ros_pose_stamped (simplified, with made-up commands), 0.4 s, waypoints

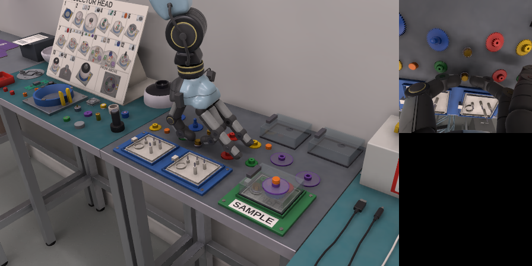R 484 -398 817, -2 -5 -100, -26 -96 5, 16, tips 0 -21 157, 30 122 159, 0 18 160, -30 122 159. Camera -315 -661 1348, 81 26 -52, 28 -96 -5
pose: {position: {x: 0.4842, y: -0.3984, z: 0.8173}, orientation: {x: 0.991, y: -0.133, z: -0.006, w: 0.024}}
gripper: {position: 0.0159}
thumb: {thumb_x: 0.0000, thumb_y: -0.0209, thumb_z: 0.1575}
index: {index_x: 0.0303, index_y: 0.1225, index_z: 0.1590}
middle: {middle_x: 0.0000, middle_y: 0.0183, middle_z: 0.1599}
ring: {ring_x: -0.0303, ring_y: 0.1225, ring_z: 0.1590}

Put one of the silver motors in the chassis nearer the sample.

pose: {position: {x: 0.4840, y: -0.3979, z: 0.8170}, orientation: {x: 0.991, y: -0.133, z: -0.005, w: 0.024}}
gripper: {position: 0.0064}
thumb: {thumb_x: 0.0000, thumb_y: -0.0159, thumb_z: 0.1575}
index: {index_x: 0.0303, index_y: 0.1245, index_z: 0.1570}
middle: {middle_x: 0.0000, middle_y: 0.0133, middle_z: 0.1599}
ring: {ring_x: -0.0303, ring_y: 0.1244, ring_z: 0.1570}
